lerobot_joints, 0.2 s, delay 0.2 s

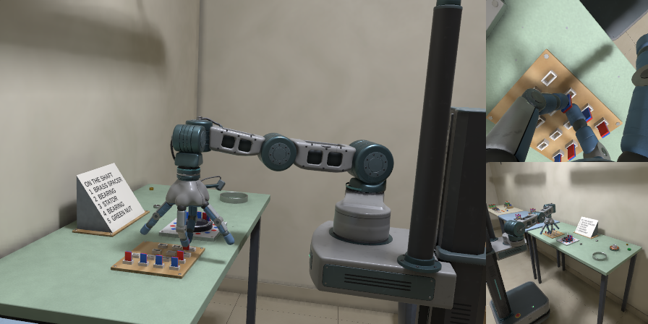R joints 93 -114 78 12 -70 90 -1, 496 77 56, 0 -1 -100, -3 100 -1, 1, tips 0 -10 157, 116 0 145, 0 10 158, -116 0 145. Torso joints 568. Base. Camera 106 1176 456, 22 -96 -16, -97 -23 5
{"j1.pos": 92.7, "j2.pos": -113.7, "j3.pos": 77.7, "j4.pos": 12.1, "j5.pos": -70.1, "j6.pos": 90.4, "j7.pos": -0.7, "grip.pos": 1, "thumb_x.pos": 0.0, "thumb_y.pos": -10.4, "thumb_z.pos": 157.4, "index_x.pos": 115.6, "index_y.pos": 0.0, "index_z.pos": 144.8, "middle_x.pos": 0.0, "middle_y.pos": 10.1, "middle_z.pos": 158.2, "ring_x.pos": -116.3, "ring_y.pos": 0.0, "ring_z.pos": 144.8, "t1.pos": 567.7, "forward.pos": 0.0, "left.pos": 0.0, "turn_left.pos": 0.0}

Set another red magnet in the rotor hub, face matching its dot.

{"j1.pos": 90.3, "j2.pos": -106.0, "j3.pos": 71.3, "j4.pos": 18.4, "j5.pos": -66.1, "j6.pos": 94.5, "j7.pos": -0.8, "grip.pos": 0, "thumb_x.pos": 0.0, "thumb_y.pos": -4.0, "thumb_z.pos": 154.6, "index_x.pos": 104.6, "index_y.pos": 0.0, "index_z.pos": 152.8, "middle_x.pos": 0.0, "middle_y.pos": -0.1, "middle_z.pos": 153.3, "ring_x.pos": -105.0, "ring_y.pos": 0.0, "ring_z.pos": 151.8, "t1.pos": 567.6, "forward.pos": 0.1, "left.pos": 0.0, "turn_left.pos": 0.0}
